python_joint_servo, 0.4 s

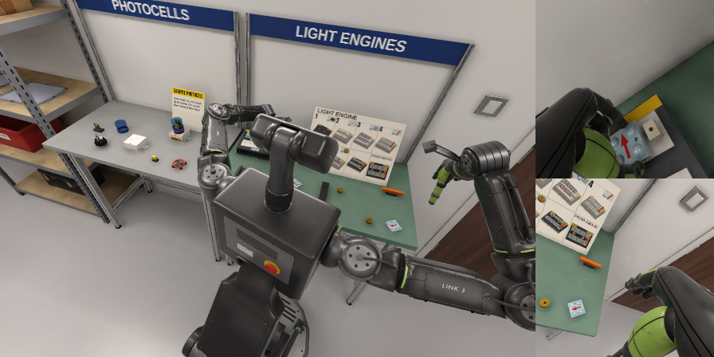R joints 119 78 -73 118 94 -99 40, 374 -339 347, 0 1 -100, 100 0 0, 96, tips 15 -12 123, 21 106 124, 4 106 125, -13 107 122, -28 104 102. L joints 99 44 -120 64 78 -45 50, 655 386 63, -2 1 -100, -95 -32 2, 29, tips 15 -16 124, 15 -76 125, 6 -45 62, -10 -42 56, -22 -42 51. Torso joints 418. Base. Camera -341 -174 870, 62 35 -70, 54 -84 5
right.servo_j([2.083, 1.363, -1.267, 2.062, 1.632, -1.730, 0.706])
right.gripper.move(0.096)
right.move_thumb(0.015, -0.012, 0.123)
right.move_index(0.021, 0.106, 0.124)
right.move_middle(0.004, 0.106, 0.125)
right.move_ring(-0.013, 0.107, 0.122)
right.move_little(-0.028, 0.104, 0.102)
left.servo_j([1.735, 0.762, -2.098, 1.125, 1.360, -0.794, 0.880])
left.gripper.move(0.029)
left.move_thumb(0.015, -0.016, 0.124)
left.move_index(0.015, -0.076, 0.125)
left.move_middle(0.006, -0.045, 0.062)
left.move_ring(-0.010, -0.042, 0.056)
left.move_little(-0.022, -0.042, 0.051)
torso.move(0.418)
base.move(0.000, 0.000, 0.000)

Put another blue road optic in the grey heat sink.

left.servo_j([1.734, 0.762, -2.098, 1.124, 1.360, -0.793, 0.880])
left.gripper.move(0.034)
left.move_thumb(0.015, -0.012, 0.124)
left.move_index(0.016, -0.080, 0.125)
left.move_middle(0.006, -0.044, 0.063)
left.move_ring(-0.011, -0.043, 0.056)
left.move_little(-0.021, -0.041, 0.051)
